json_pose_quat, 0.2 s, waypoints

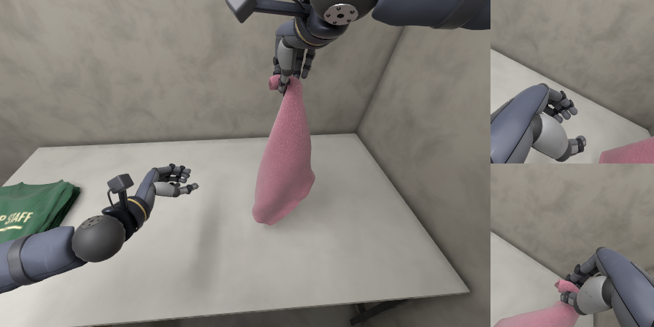R 543 -73 1313, 24 1 -97, 97 7 24, 2, tips 16 34 125, 22 50 126, 5 51 127, -13 47 122, -28 49 109. L 478 140 1091, 48 -77 -42, -85 -53 0, 35, tips 15 -22 124, 21 -72 125, 4 -73 125, -12 -73 122, -28 -75 110. Base. Head 0 45. Camera 132 0 1494, 71 0 -71, 0 -100 0
{"right": {"position": [0.543, -0.073, 1.313], "rotation": [0.085, 0.676, 0.727, 0.088], "gripper": 0.002, "thumb": [0.016, 0.034, 0.125], "index": [0.022, 0.050, 0.126], "middle": [0.005, 0.051, 0.127], "ring": [-0.013, 0.047, 0.122], "little": [-0.028, 0.049, 0.109]}, "left": {"position": [0.478, 0.140, 1.091], "rotation": [0.259, 0.737, -0.409, 0.472], "gripper": 0.035, "thumb": [0.015, -0.022, 0.124], "index": [0.021, -0.072, 0.125], "middle": [0.004, -0.073, 0.125], "ring": [-0.012, -0.073, 0.122], "little": [-0.028, -0.075, 0.110]}, "base": [0.000, 0.000, 0.000], "head": [-0.001, 0.785]}

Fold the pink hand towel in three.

{"right": {"position": [0.543, -0.073, 1.314], "gripper": 0.000, "thumb": [0.019, 0.070, 0.109], "index": [0.019, 0.033, 0.117], "middle": [0.005, 0.040, 0.121]}, "left": {"middle": [0.004, -0.072, 0.125]}, "head": [-0.005, 0.787]}
